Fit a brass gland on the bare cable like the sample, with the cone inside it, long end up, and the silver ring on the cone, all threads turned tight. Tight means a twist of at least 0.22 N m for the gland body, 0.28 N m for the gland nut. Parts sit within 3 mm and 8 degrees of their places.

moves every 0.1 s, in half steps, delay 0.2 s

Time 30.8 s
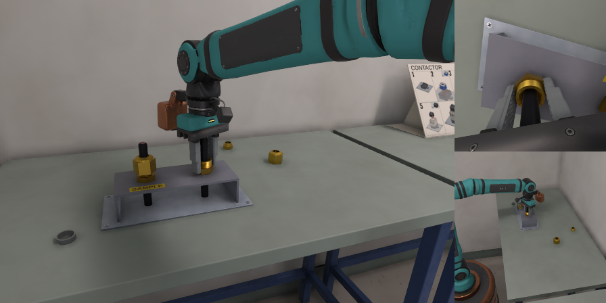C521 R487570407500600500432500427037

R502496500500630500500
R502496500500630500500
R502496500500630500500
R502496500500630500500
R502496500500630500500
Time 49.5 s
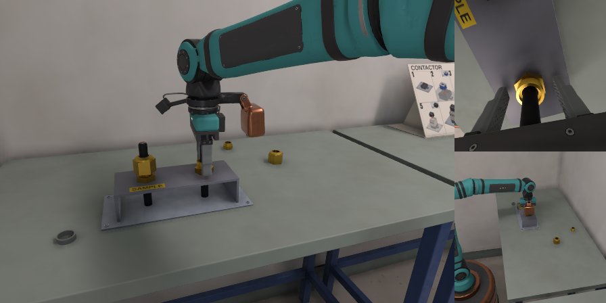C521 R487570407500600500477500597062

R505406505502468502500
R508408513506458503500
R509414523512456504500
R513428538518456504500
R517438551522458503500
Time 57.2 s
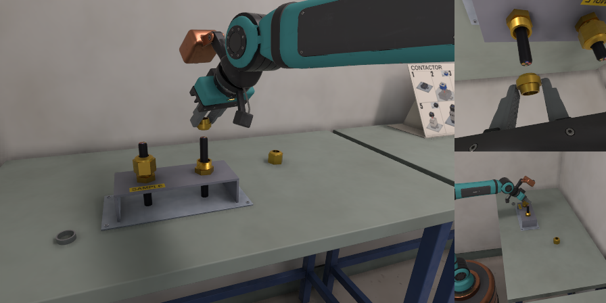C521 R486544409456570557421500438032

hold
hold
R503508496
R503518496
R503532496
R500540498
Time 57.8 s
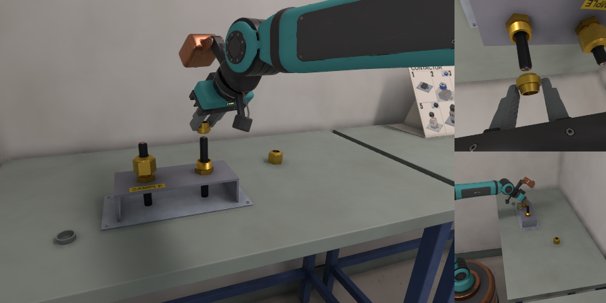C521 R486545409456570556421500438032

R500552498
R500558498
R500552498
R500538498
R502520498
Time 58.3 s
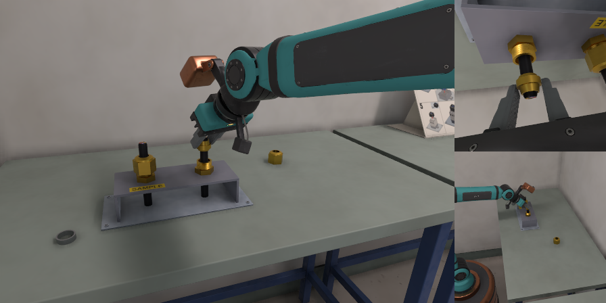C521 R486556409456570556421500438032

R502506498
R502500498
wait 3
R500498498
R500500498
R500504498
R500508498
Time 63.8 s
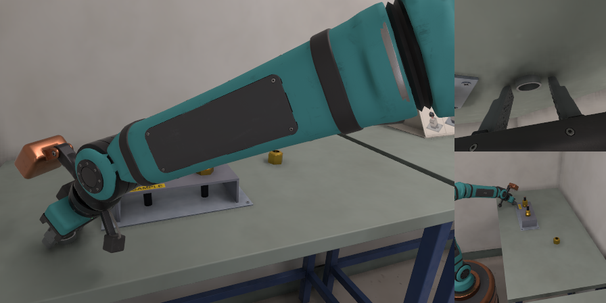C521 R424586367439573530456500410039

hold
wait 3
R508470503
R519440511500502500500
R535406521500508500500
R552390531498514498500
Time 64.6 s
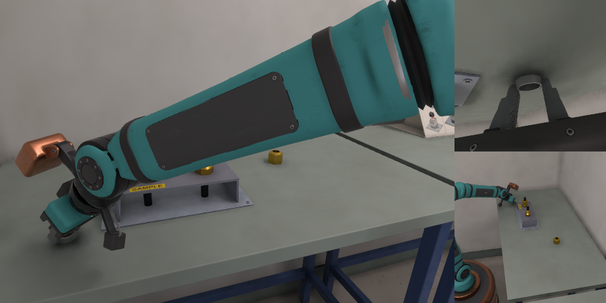C521 R425586367439573530456500410032

R567388542498520498500
R576390549498522498500
R583398556500524498500
R589404559500524498500
R594412564502524500500
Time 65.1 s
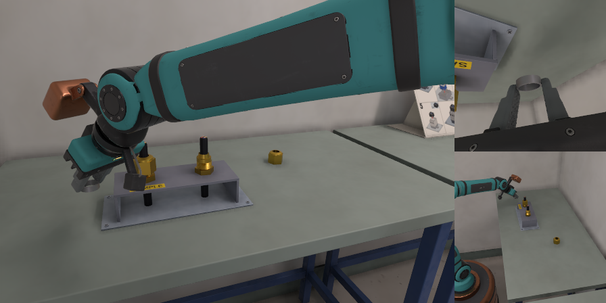C521 R438561376443574536446499416032

R600420566502524500500
R605432569502524500500
R609444572502524500500
R615460576502524500500
R616476579502522500500
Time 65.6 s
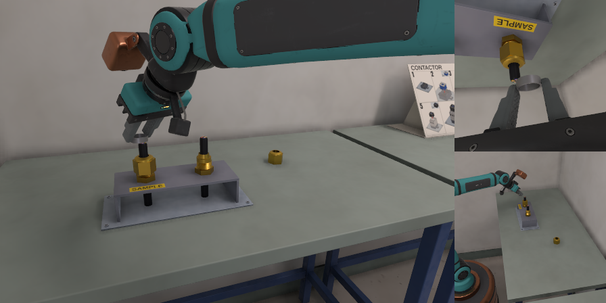C521 R459544390450574545432499427032

R613500576502520500500
R602518567502516500500
R572532546
R541536526502506498500
R515528510
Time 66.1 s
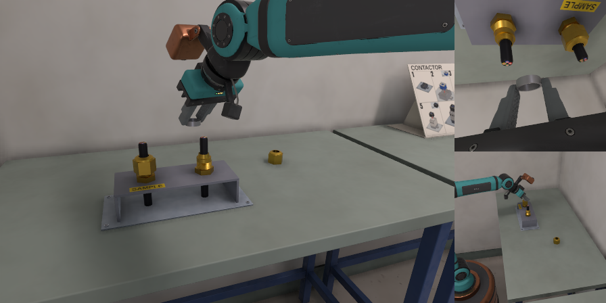C521 R483542406456573552422498437032

R506514503
hold
hold
hold
R500508500
R500518500
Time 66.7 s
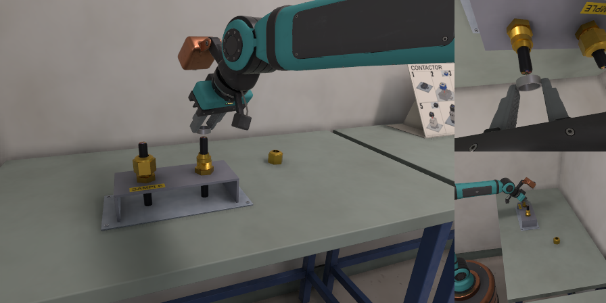C521 R486546409458573554421500439032

R500532500
R500538498
R500546498
R500552498
R502546498
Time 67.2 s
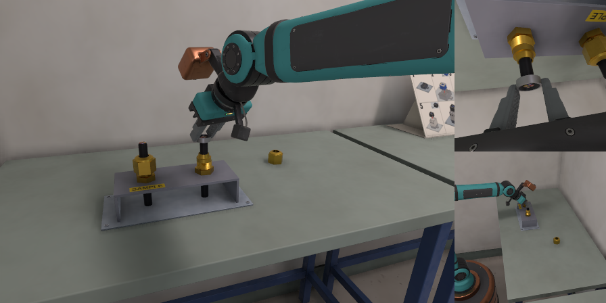C521 R486551409458573554421500439032

R503534496
R503516496
R501506496
R500500498
hold
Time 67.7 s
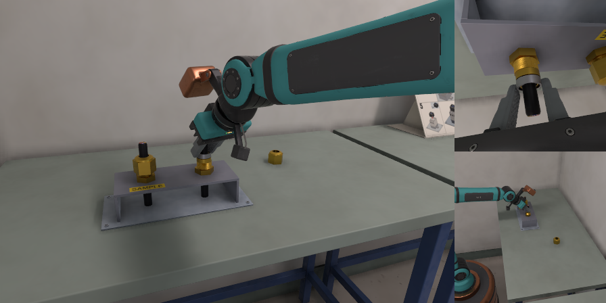C521 R486561409458573554421500439032

hold
R500498498500500500538
hold
hold
hold
R502498498
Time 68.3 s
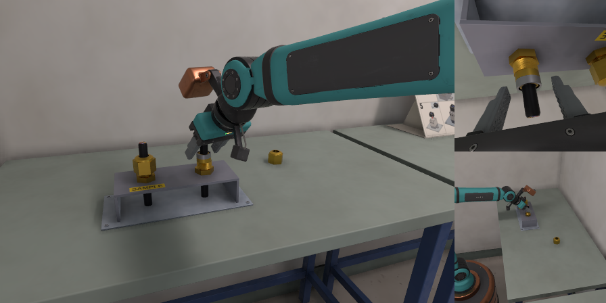C521 R486561409458573554421500439059

hold
R502482498
R500456498
R506426503500502500500
R517408510500506500500
R535414527496514497500
R556438548494526497500
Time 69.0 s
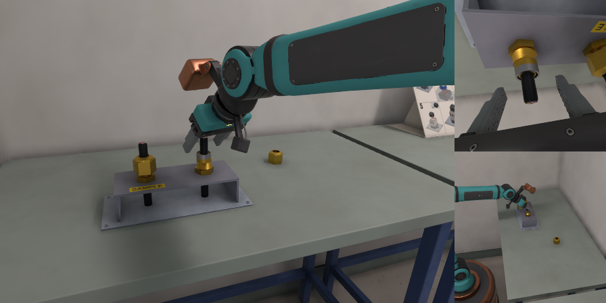C521 R486555409458573554421500439070

R572468564492536497500
R583494574492544497500
R585512574495546495500
R584528576495546495500
R582536576499546496500
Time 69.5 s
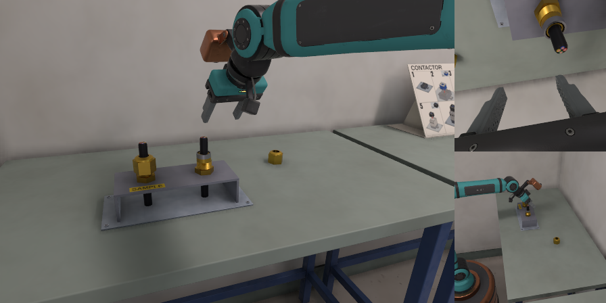C521 R496543418468576557412498453070

R581542574500546498500
R577548571503546496500
R575552571505546497500
R569558572508546497500
R565562570510546499500
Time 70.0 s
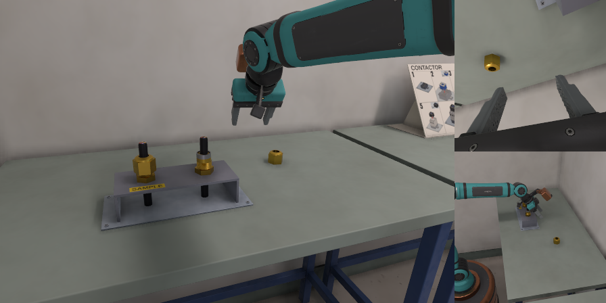C521 R514550435490578561401499486070

R559566569512542500500
R555572566510536499500
R543566556508526497500
R526556542
R515536524502506498500
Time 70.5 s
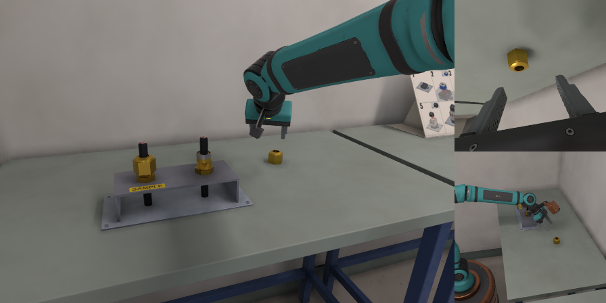C521 R529563451512575565402499520070

R507518511
hold
hold
hold
hold
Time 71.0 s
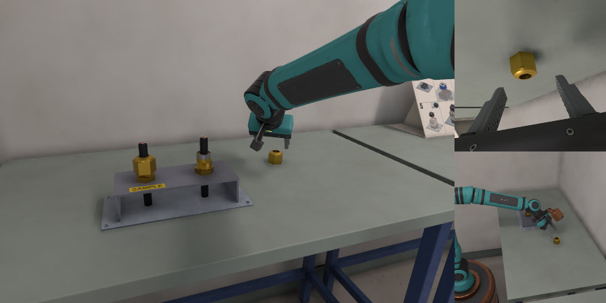C521 R534573458519573566404499528070

R509522509
R517546521
R520560529
R516554529
R511538520
R508528513
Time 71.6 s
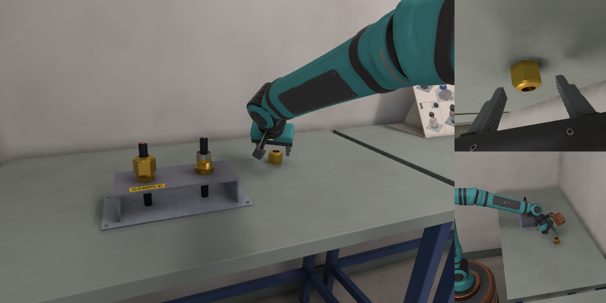C521 R536581462519573566404500528070

R505514507
hold
hold
R500496498500500500460
R500496500500500500460
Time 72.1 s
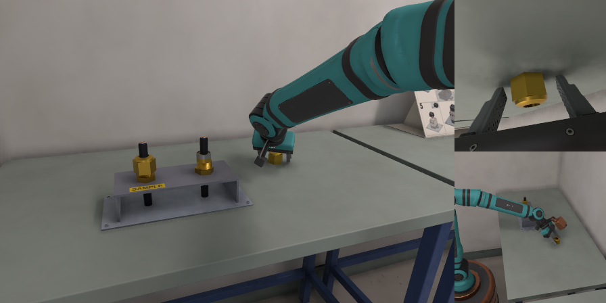C521 R537586465519573566404500528070

R500496500500500500460
R500498498502500500460
hold
hold
hold
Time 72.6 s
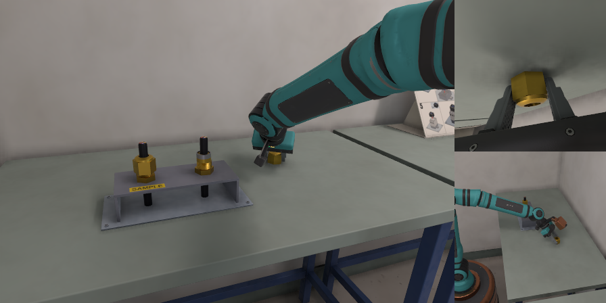C521 R537586465519573566404500528040

R495470491498498500500
R488440482498496500500
R470408466496484501500
R457396450492470501500
R442398435490460501500
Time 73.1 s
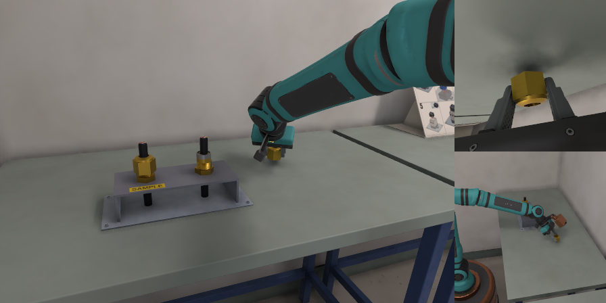C521 R536580463518573566404500527040

R434404424490454501500
R426414419494452503500
R423420415495452503500
R422428410497452504500
R418434406500452502500
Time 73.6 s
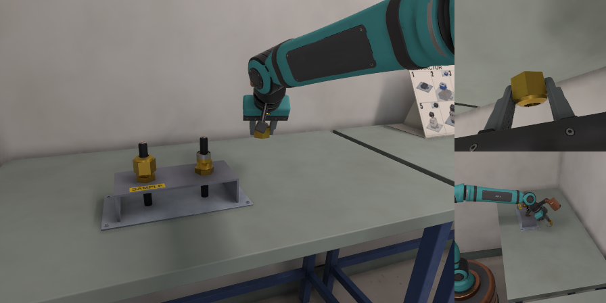C521 R522559448498577563400500496040

R414440403501450504500
R413444403503450505500
R413450401505452505500
R413458399507454505500
R415472401507460505500
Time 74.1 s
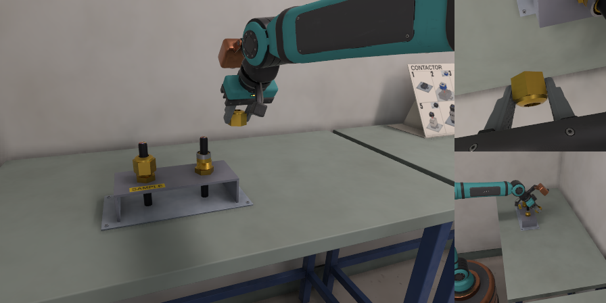C521 R505547430476577559407499463040

R422486408507468505500
R444506436
R469520461502490502500
R488520484
hold
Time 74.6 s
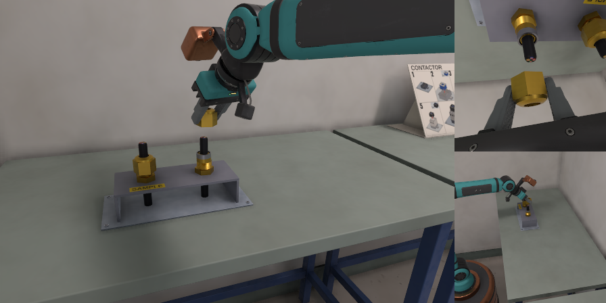C521 R487542410458573555421500439041

hold
hold
R502506498
R502516498
R500526498
R500530498
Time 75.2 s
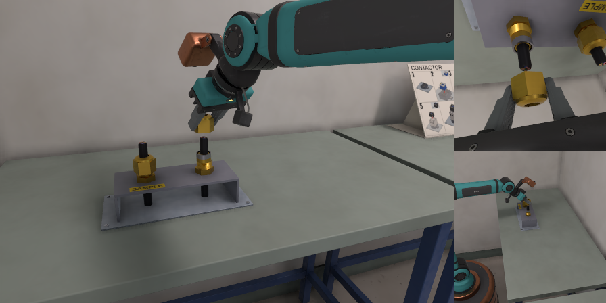C521 R486545409457573554421500438041

R500536498
R502538498
R502536498
R500528498
R500516498
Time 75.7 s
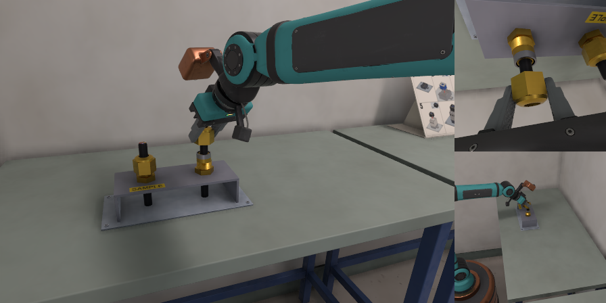C521 R486552409457573554421500438040

hold
hold
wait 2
R502498498
R502500498
R502504498
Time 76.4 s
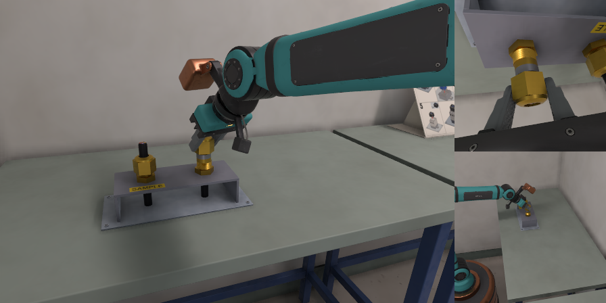C521 R486557409458573554421500438040

R500508498
R500510498
R500510498
R500510498
R502510498
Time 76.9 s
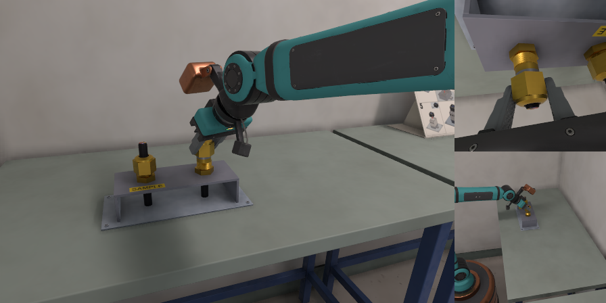C521 R486559409458573554421500438040

R502512498
R503512496
R501512496
R500510498
hold
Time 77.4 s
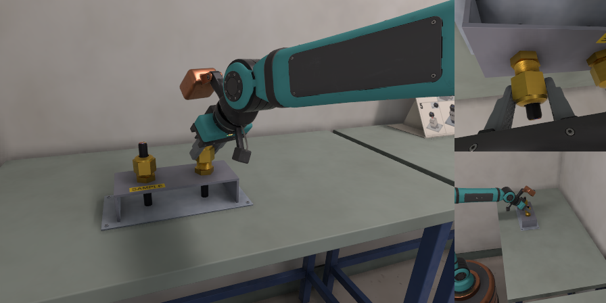C521 R486561409458573554421500438040

hold
hold
R500498498502500500518
hold
hold
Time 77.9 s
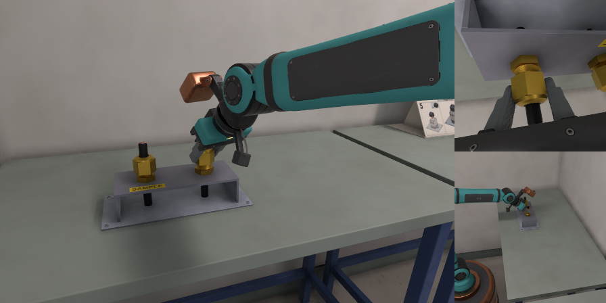C521 R486563409458573554421500438042

hold
R502498498498500500500
R502498498491500493500
R500500498482500485500
R500500498473500478500
R501502496467500475500
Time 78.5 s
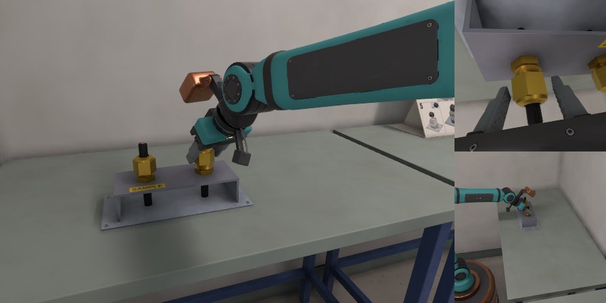C521 R486563409459575552421500438059

R503502496467500473500
R503500494467500473500
R505500495467498473500
R505498495465498473500
R505498497465498473500
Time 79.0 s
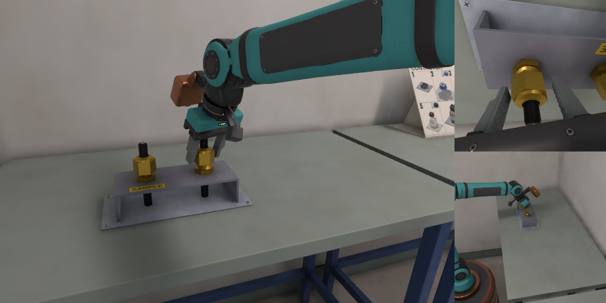C521 R486564408475591532421500438059

R503498496465500473500
R503498496467500475500
R503496496471494476500
R503496496482460481500
R503498496491424489500
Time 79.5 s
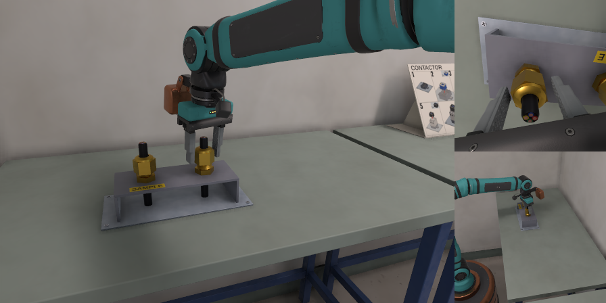C521 R487564408492599509422500438059

R503498496498398498500
R504498499500388500500
R502498498500388500500
R502498498500388500500
R502498498500388500500
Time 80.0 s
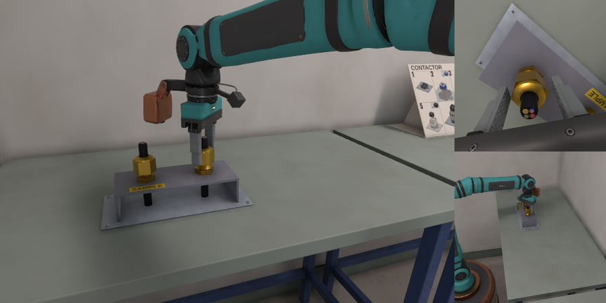C521 R487564407499600501474501403059

R502496498500388500500
R502496498500388500500
R502496500500388500500
R502498500500388500500
R502498498500394500500
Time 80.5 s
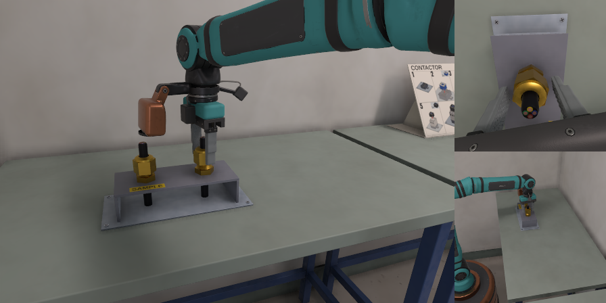C521 R487564407499600500557501418059

R502498498500426500500
hold
hold
R502498498500500498460
R502498498500500500460
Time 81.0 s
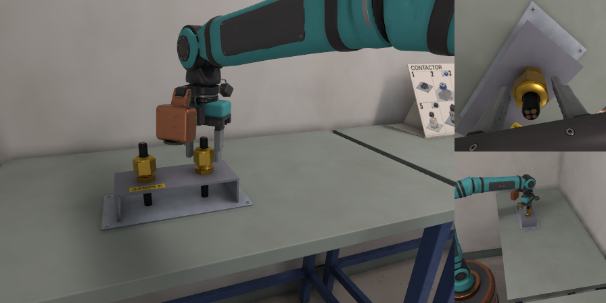C521 R487564407499600500593501464059

R500498498500500500460
R500496498502500500460
R500496498500508500500
R500496498500544502500
R500496498500586502500
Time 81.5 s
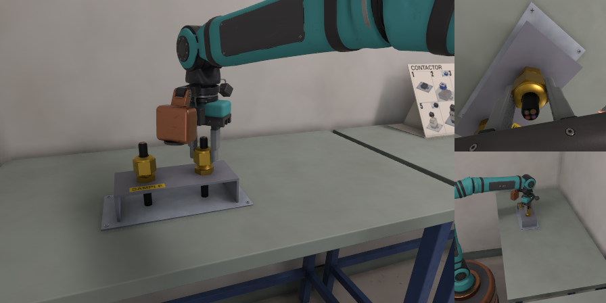C521 R487564407500600500593500464040

R500498498500616502500
R498498498500626502500
R498498498500628502500
R498498498500628502500
R498498498500628502500
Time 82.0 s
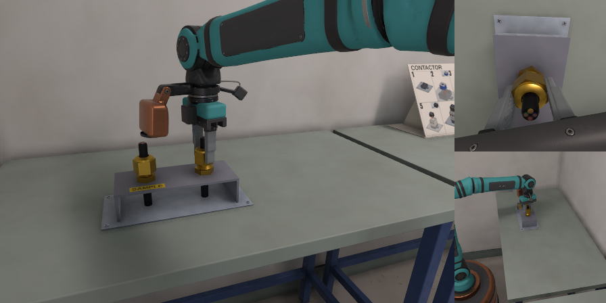C521 R487564407500600500547500412040

R498498498500628502500
R498498498500628502500
R498498500500628502500
R498498500500628502500
R498498500500628502500
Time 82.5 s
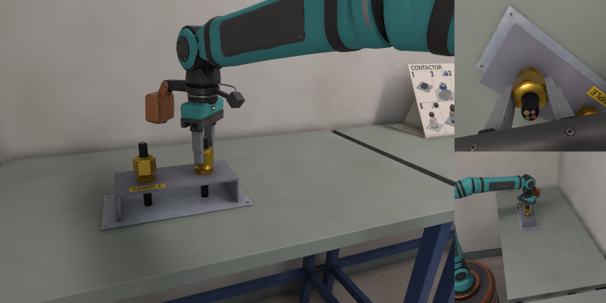C521 R487564407500600500453500412040

R498498500500628502500
R498498500500628502500
R498498500500628502500
R500498500500628502500
R500498500500628502500
